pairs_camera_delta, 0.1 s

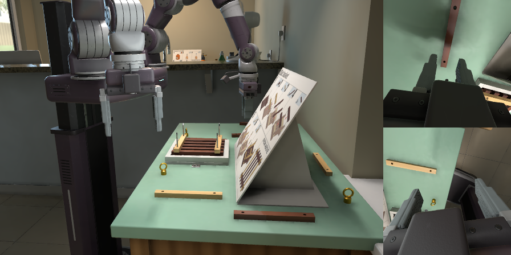R -123 -1 679, 3 97 24, -96 9 -25, 94. L 206 -49 1190, 2 97 25, 2 25 -97, 36. Base. Camera 338, -2 -97 -25

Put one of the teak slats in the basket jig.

R: position x=+1 y=+0 z=+0 | L: position x=+11 y=+30 z=+8 rotation rx=-0.1 ry=+0.0 rz=-0.2 | base forward=+0 left=+0 turn_left=+0.0
